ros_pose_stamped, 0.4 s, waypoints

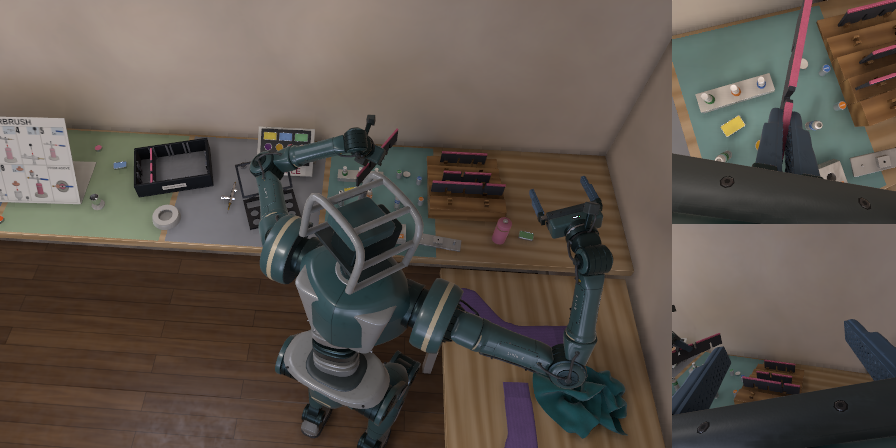R 385 -356 1344, 82 57 -7, 57 -79 24, 110. L 504 168 1067, 55 -7 -83, -12 -99 0, 5. Base. Camera -608 -288 2424, 50 27 -82, 46 -89 -1
right_pose: {position: {x: 0.3849, y: -0.3561, z: 1.3444}, orientation: {x: -0.667, y: -0.300, z: -0.671, w: 0.123}}
right_gripper: {position: 0.1100}
left_pose: {position: {x: 0.5042, y: 0.1675, z: 1.0667}, orientation: {x: 0.955, y: -0.057, z: 0.290, w: 0.019}}
left_gripper: {position: 0.0050}
base: {forward: 0.0000, left: 0.0000, turn_left: 0.000}

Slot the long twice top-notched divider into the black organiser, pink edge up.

right_pose: {position: {x: 0.3850, y: -0.3561, z: 1.3443}, orientation: {x: -0.667, y: -0.300, z: -0.671, w: 0.123}}
left_pose: {position: {x: 0.4645, y: 0.2918, z: 1.0659}, orientation: {x: 0.945, y: 0.157, z: 0.283, w: -0.044}}
left_gripper: {position: 0.0000}
base: {forward: 0.0000, left: 0.0002, turn_left: 0.000}
